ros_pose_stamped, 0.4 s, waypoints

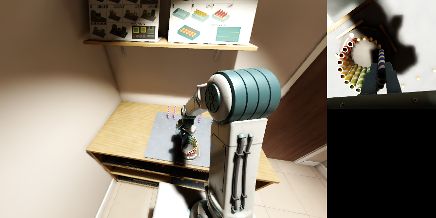R 436 120 942, 0 0 -100, 41 91 0, 12. Base. Camera 6 167 1549, 73 15 -66, 20 -98 0
pose: {position: {x: 0.4364, y: 0.1197, z: 0.9423}, orientation: {x: 0.211, y: 0.978, z: 0.001, w: 0.002}}
gripper: {position: 0.0120}
base: {forward: 0.0000, left: 0.0000, turn_left: 0.000}

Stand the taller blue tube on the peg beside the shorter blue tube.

pose: {position: {x: 0.4365, y: 0.1197, z: 0.9423}, orientation: {x: 0.211, y: 0.978, z: 0.001, w: 0.002}}
gripper: {position: 0.0270}
base: {forward: -0.0002, left: 0.0000, turn_left: 0.000}
